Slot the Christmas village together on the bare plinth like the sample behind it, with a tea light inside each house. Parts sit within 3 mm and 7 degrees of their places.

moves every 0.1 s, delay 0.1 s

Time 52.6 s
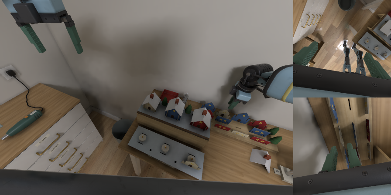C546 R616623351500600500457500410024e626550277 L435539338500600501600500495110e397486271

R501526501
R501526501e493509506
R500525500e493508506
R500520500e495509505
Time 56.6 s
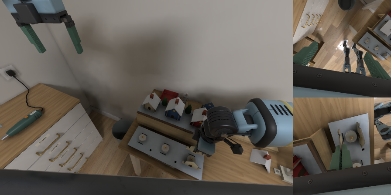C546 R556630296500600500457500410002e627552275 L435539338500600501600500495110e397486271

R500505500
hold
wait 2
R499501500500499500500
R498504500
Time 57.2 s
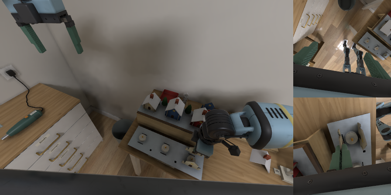C546 R556632296500600500457500410002e627553276 L435539338500600501600500495110e397486271

R499505500
R500505500
R500505500
R499505500
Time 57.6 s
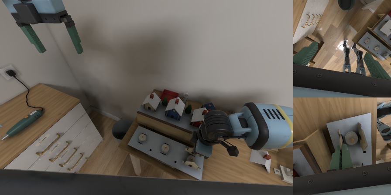C546 R556634296500600500458500409002e626554276 L435539338500600501600500495110e397486271

R499505500
R500506500
R500500500
hold
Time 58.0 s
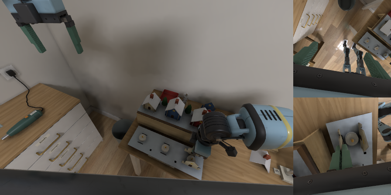C546 R556635297500600500458500409002e626555277 L435539338500600501600500495110e397486271

hold
hold
hold
hold
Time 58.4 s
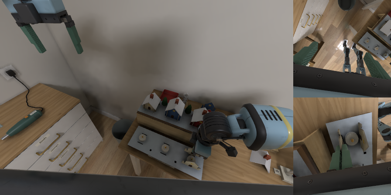C546 R556635296500600500458500409002e626555276 L435539338500600501600500495110e397486271

R501500499
R501501499
R500501498
R500501498
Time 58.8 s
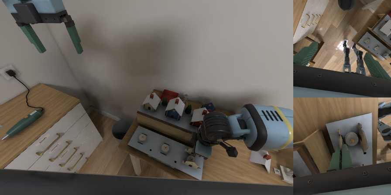C546 R556635296500600500458500409002e626555276 L435539338500600501600500495110e397486271

R500501498
R500501498499500500500
R500501497
R500501498
R500502499
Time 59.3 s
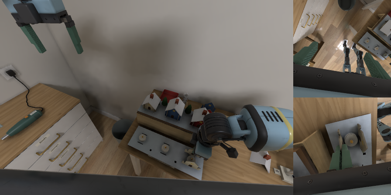C546 R556635295500600500458500409002e626555276 L435539338500600501600500495110e397486271

R500503500
R499503501
R499503501
R500504501
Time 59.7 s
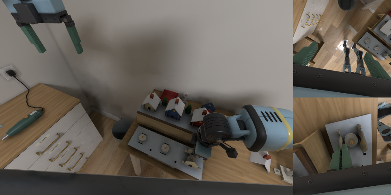C546 R556636296500600499458500409002e626556276 L435539338500600501600500495110e397486271

R501503500
R501503500
R500503500
hold
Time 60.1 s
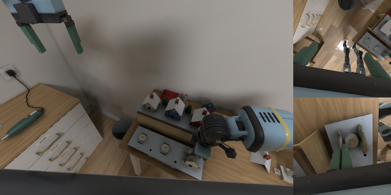C546 R556638296500600499458499409002e626557276 L435539338500600501600500495110e397486271

hold
R500501500500500500518
hold
hold
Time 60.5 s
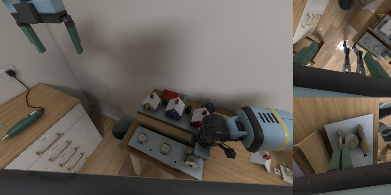C546 R556638296500600499458499409006e625557276 L435539338500600501600500495110e397486271

hold
R500498500
R500491500
R501481501
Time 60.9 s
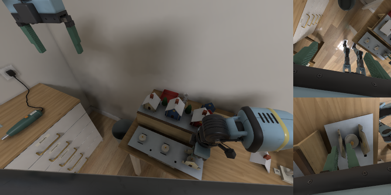C546 R556638296500600499458499409020e625557276 L435539338500600501600500495110e397486271

R501467501
R501456500500500500504
R505451501e508474493
R511450503e510472489
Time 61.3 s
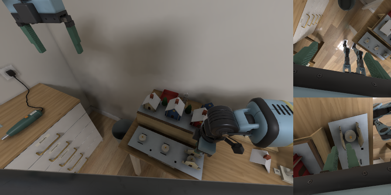C546 R556625296500600500458499409025e628551275 L435539338500600501600500495110e397486271

R521456508e513477482
R530464512
R538479519500501499500
R541493526
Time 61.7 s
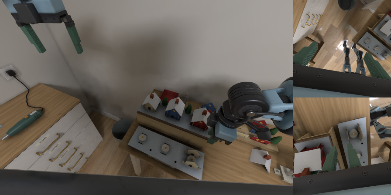C546 R565605299499600499458499409024e634541267 L435539338500600501600500495110e397486271

R537499536
R530500543
R523500547e492497513
R519500549e488497520
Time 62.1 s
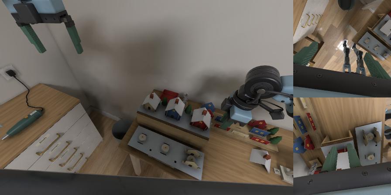C546 R580603314500600499457499410024e636541262 L435539338500600501600500495110e396486271

R516501551e485499523
R513506550e482502526
R511513549
R511525543
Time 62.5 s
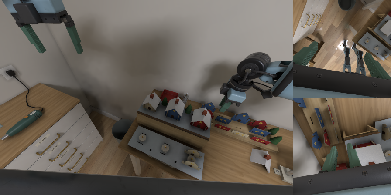C546 R588604335500600499457499410024e630540272 L435539338500600501600500495110e397486271

R508534532
R505540522
R502536511
R500526504
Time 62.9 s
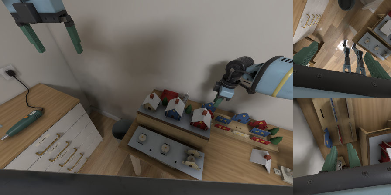C546 R592617349500600499457499410024e622547281 L435539338500600501600500495110e397486271

R500513501
R500505500501500500500
hold
hold
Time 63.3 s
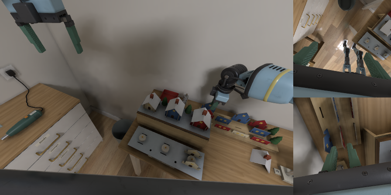C546 R592624351500600500457500410024e621550282 L435539338500600501600500495110e397486271

R499507500
R498515500
R499521500
R499522500
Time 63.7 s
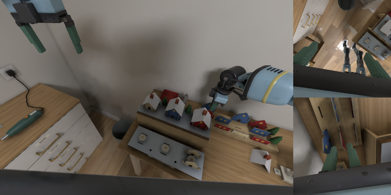C546 R592627351500600500457500410024e620551283 L435539338500600501600500495110e397486271

R500521500500501500500
R500517500
R500509500
R500503500
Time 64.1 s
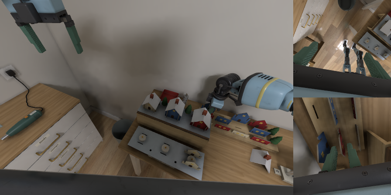C546 R592636350500600500456500410024e618556283 L435539338500600501600500495110e396486271

hold
R500500500500500500476
hold
hold
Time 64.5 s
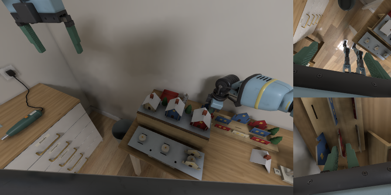C546 R592637350500600500456500410012e618556283 L435539338500600501600500495110e397486271

hold
hold
hold
R500490500
R500479500
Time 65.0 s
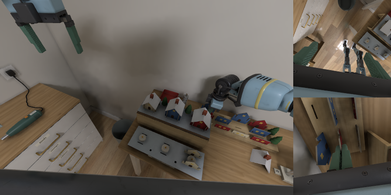C546 R592637350500600500456500410002e618556283 L435539338500600501600500495110e397486271

R500465500e506480497
R499455498
R497448498
R495447497
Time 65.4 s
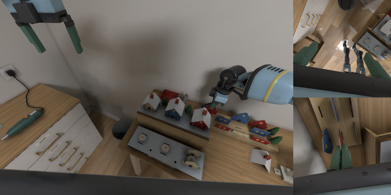C546 R591623350500600500456500410002e621549282 L435539338500600501600500495110e397486271

R494447495
R491447493
R486449490
R481451488e499477498
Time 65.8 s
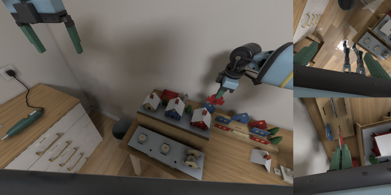C546 R588599348500600500456500410002e623539280 L435539338500600501600500495110e397486271

R476457483e498478498
R469463479
R463476475
R458486472500499500500
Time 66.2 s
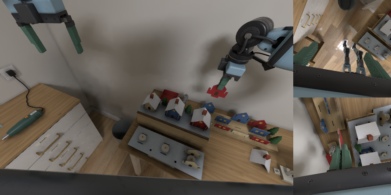C546 R578581342500600500456500410002e622531279 L435539338500600501600500495110e397486271

R454494472
R452498475
R449501478499500501500e480492516
R449501482
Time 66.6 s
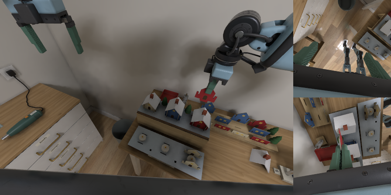C546 R558577330501600501457501410002e618528283 L435539338500600501600500495110e397486271

R448500487
R446499491
R445500494
R446502497
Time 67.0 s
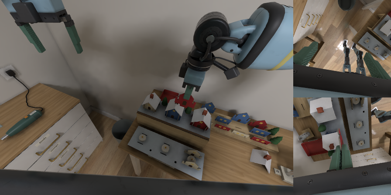C546 R536576323500600500457500410002e605524291 L435539338500600501600500495110e396486271

R448509499e457499517
R452519500e459504515
R460531500e465513513
R469542500500499501500e473522511
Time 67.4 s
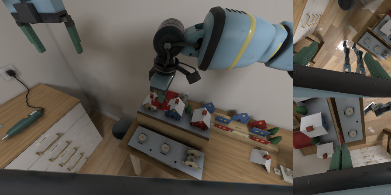C546 R513580323500600500457500410002e586524299 L435539338500600501600500495110e397486271

R478547501e480524508
R485551500
R489553499
R492552500
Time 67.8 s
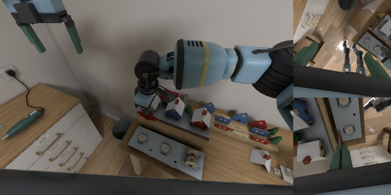C546 R502601323500600500458500409002e575535303 L435539338500600501600500495110e397486271

R495552501
R497549500
R499538500
R499526500
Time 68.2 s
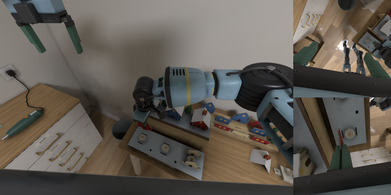C546 R500623323500600500458500409002e571548304 L435539338500600501600500495110e397486271

R499513500
hold
hold
hold
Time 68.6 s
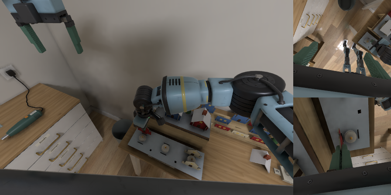C546 R499630323500600500458500409002e570552304 L435539338500600501600500495110e397486271

hold
R501501501
R500503501499500499500
R500504501499501498500
R500505500
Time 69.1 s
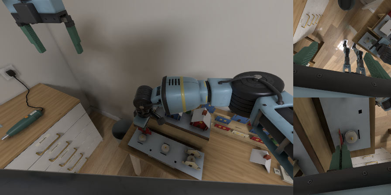C546 R499631323501600499458500409002e570552304 L435539338500600501600500495110e396486271

R500505499
R500505499
R500505500
R500505500
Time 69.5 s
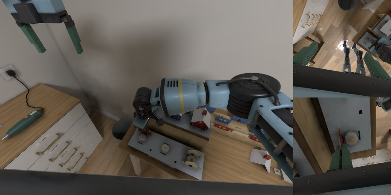C546 R500633323502600499457500410002e569553304 L435539338500600501600500495110e397486271

R499505500
R500500500
hold
hold
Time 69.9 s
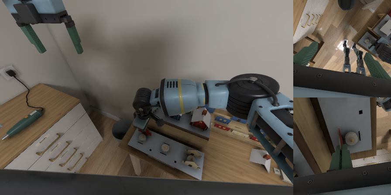C546 R500634323502600499457500410002e568554304 L435539338500600501600500495110e397486271

hold
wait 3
R499501499
hold
R500501498
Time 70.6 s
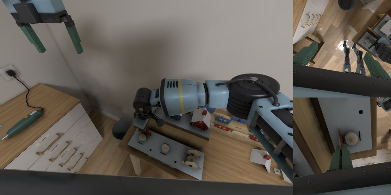C546 R500634323502600499457500410002e569554304 L435539338500600501600500495110e397486271

hold
R501501498
R501501497
hold
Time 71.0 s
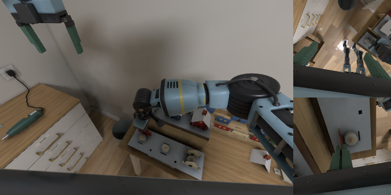C546 R500634322501600500457500410002e569554304 L435539338500600501600500495110e397486271

R500501499
R500503501
R499504501
R500504501
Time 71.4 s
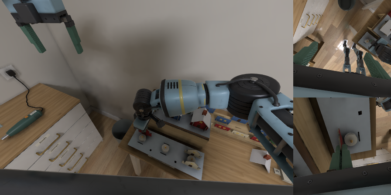C546 R500634322501600499457500410002e569554304 L435539338500600501600500495110e397486271

R501505501
R501504501
R501503500
R501503500
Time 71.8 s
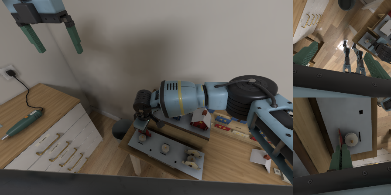C546 R500636322501600499457500410002e569555304 L435539338500600501600500495110e397486271

hold
hold
hold
R501501500500500499518
hold
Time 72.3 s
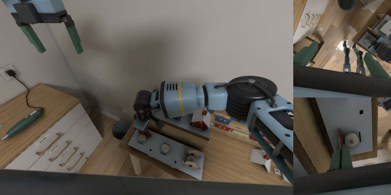C546 R500636323501600499457500410002e569556304 L435539338500600501600500495110e397486271

hold
hold
R499495500
R499486500
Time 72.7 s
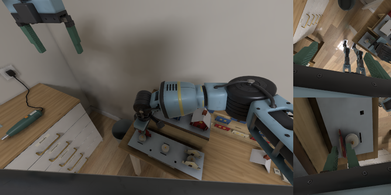C546 R500637322502600499457500410020e568556304 L435539338500600501600500495110e397486271

R502474499
R505462498
R514459494500500500504
R528464488
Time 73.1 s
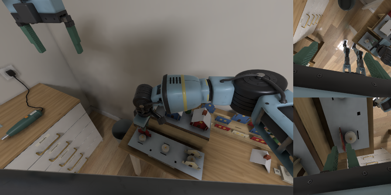C546 R501626322502600499457500410020e571549304 L435539338500600501600500495110e397486271

R540474484
R545482482
R548489481e548488484
R548494480e548491481
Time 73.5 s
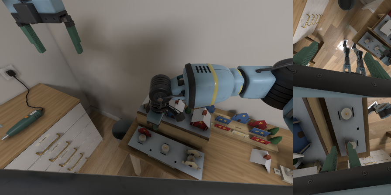C546 R516614316501600500457500410024e588541301 L435539338500600501600500495110e396486271

R548497479e548494477
R549501479e547498474
R550500480500500500500e546498469
R549501480e545500465
